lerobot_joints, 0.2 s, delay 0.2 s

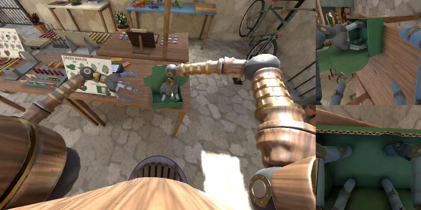R joints 22 90 -113 94 88 -68 14, 672 -25 826, 0 -1 -100, 53 85 -1, 99, tips 0 -60 179, 59 0 179, 0 59 179, -59 0 179. L joints 80 66 -92 107 116 -63 -22, 622 253 967, 14 -83 -54, -74 27 -62, 171, tips 0 94 179, 96 0 179, 0 -97 179, -97 0 179. Torso joints 309. Base. Camera 108 10 1542, 56 6 -83, 10 -99 0
{"right_j1.pos": 22.0, "right_j2.pos": 89.9, "right_j3.pos": -112.6, "right_j4.pos": 93.5, "right_j5.pos": 88.1, "right_j6.pos": -67.9, "right_j7.pos": 14.3, "right_grip.pos": 51, "right_thumb_x.pos": 0.0, "right_thumb_y.pos": -59.8, "right_thumb_z.pos": 179.0, "right_index_x.pos": 59.1, "right_index_y.pos": 0.1, "right_index_z.pos": 179.3, "right_middle_x.pos": 0.4, "right_middle_y.pos": 59.1, "right_middle_z.pos": 178.8, "right_ring_x.pos": -59.2, "right_ring_y.pos": -0.2, "right_ring_z.pos": 179.2, "left_j1.pos": 80.1, "left_j2.pos": 65.8, "left_j3.pos": -92.1, "left_j4.pos": 107.0, "left_j5.pos": 116.0, "left_j6.pos": -63.4, "left_j7.pos": -21.5, "left_grip.pos": 88, "left_thumb_x.pos": 0.0, "left_thumb_y.pos": 94.0, "left_thumb_z.pos": 179.1, "left_index_x.pos": 96.3, "left_index_y.pos": 0.0, "left_index_z.pos": 179.2, "left_middle_x.pos": 0.1, "left_middle_y.pos": -97.0, "left_middle_z.pos": 178.8, "left_ring_x.pos": -97.4, "left_ring_y.pos": 0.1, "left_ring_z.pos": 179.1, "t1.pos": 309.2, "forward.pos": 0.0, "left.pos": 0.0, "turn_left.pos": 0.0}

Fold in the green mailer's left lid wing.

{"right_j1.pos": 21.7, "right_j2.pos": 89.5, "right_j3.pos": -111.9, "right_j4.pos": 90.8, "right_j5.pos": 88.9, "right_j6.pos": -68.4, "right_j7.pos": 5.4, "right_grip.pos": 51, "right_thumb_x.pos": 0.0, "right_thumb_y.pos": -60.0, "right_thumb_z.pos": 179.0, "right_index_x.pos": 58.9, "right_index_y.pos": 0.1, "right_index_z.pos": 179.3, "right_middle_x.pos": 0.4, "right_middle_y.pos": 58.9, "right_middle_z.pos": 178.8, "right_ring_x.pos": -58.8, "right_ring_y.pos": -0.1, "right_ring_z.pos": 179.2, "left_j1.pos": 80.6, "left_j2.pos": 63.6, "left_j3.pos": -91.6, "left_j4.pos": 105.9, "left_j5.pos": 116.8, "left_j6.pos": -62.8, "left_j7.pos": -22.8, "left_grip.pos": 79, "left_thumb_x.pos": 0.0, "left_thumb_y.pos": 85.8, "left_thumb_z.pos": 179.1, "left_index_x.pos": 87.8, "left_index_y.pos": 0.0, "left_index_z.pos": 179.2, "left_middle_x.pos": 0.1, "left_middle_y.pos": -87.4, "left_middle_z.pos": 178.8, "left_ring_x.pos": -88.0, "left_ring_y.pos": 0.1, "left_ring_z.pos": 179.0, "t1.pos": 308.8, "forward.pos": 0.0, "left.pos": 0.0, "turn_left.pos": 0.0}
